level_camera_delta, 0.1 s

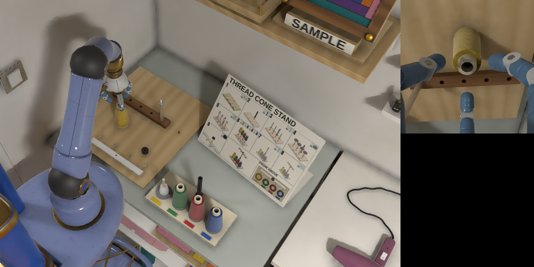R -250 1294 1097, 0 100 1, -35 -1 94, 55, tips 0 -36 146, 31 18 147, -31 18 146. Base. Camera 1439, 3 80 59, 100 -4 0

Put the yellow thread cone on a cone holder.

R499531500500500500501t500500500i500500500m500500500 B500500500
